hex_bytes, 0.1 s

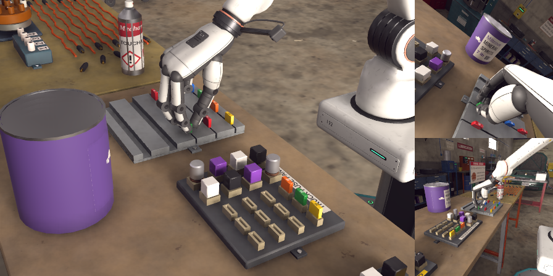R -26 505 897, -6 100 -2, -88 -6 -46, 0, tips 21 56 176, 33 78 178, 8 78 177, -14 57 87, -30 57 78. Base. Camera 532, 1 52 85, 100 -2 0

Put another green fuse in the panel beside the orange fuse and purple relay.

83A803752800800800FFF800800800800800800800800800800800800800800800800800800
